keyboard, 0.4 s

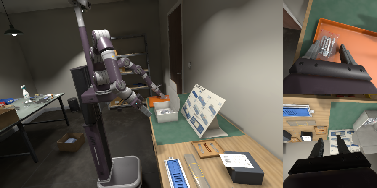R -4 343 683, 59 79 17, -28 0 96, 44. L 215 591 1554, 65 76 3, 4 0 -100, 66. Base. Camera 618, -4 32 95, 99 11 0

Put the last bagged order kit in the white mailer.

L> a3 x41
